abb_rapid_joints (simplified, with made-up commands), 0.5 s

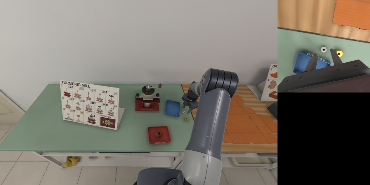R joints 14 62 66 0 52 44, 597 -136 49, 0 0 -100, -85 -53 0, 45. Torso joints 573. Base. Camera 23 161 781, 70 7 -71, 11 -99 0
MoveAbsJ [14.2,62.1,66.2,-0.1,51.6,44.1], v10, fine, tool0;
g_MoveTo 44.9;
Set_torso [573.2];
Set_base [0.0,0.0,0.0];

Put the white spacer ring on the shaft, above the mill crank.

MoveAbsJ [14.0,62.9,66.0,-0.6,51.0,44.9], v20, fine, tool0;
Set_base [0.0,0.1,0.0];
